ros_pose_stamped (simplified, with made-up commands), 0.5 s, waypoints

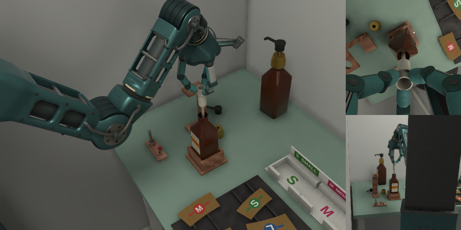R 510 223 284, -1 -1 -100, -65 -76 1, 16, tips 0 -14 152, 14 8 152, -15 9 152. Base. Camera 359 -488 872, 7 73 -68, 97 -20 -11
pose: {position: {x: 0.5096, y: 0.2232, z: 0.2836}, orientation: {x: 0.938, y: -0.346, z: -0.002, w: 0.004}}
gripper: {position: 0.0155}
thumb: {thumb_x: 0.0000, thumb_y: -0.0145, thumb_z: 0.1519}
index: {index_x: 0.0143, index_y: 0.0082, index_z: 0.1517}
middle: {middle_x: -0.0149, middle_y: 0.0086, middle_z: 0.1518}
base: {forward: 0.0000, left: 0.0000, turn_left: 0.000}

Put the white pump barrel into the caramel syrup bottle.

pose: {position: {x: 0.5101, y: 0.2236, z: 0.2297}, orientation: {x: 0.938, y: -0.346, z: -0.001, w: 0.002}}
gripper: {position: 0.0003}
thumb: {thumb_x: 0.0000, thumb_y: -0.0041, thumb_z: 0.1468}
index: {index_x: 0.0012, index_y: 0.0012, index_z: 0.1446}
middle: {middle_x: -0.0008, middle_y: 0.0006, middle_z: 0.1446}
base: {forward: 0.0001, left: 0.0000, turn_left: 0.000}
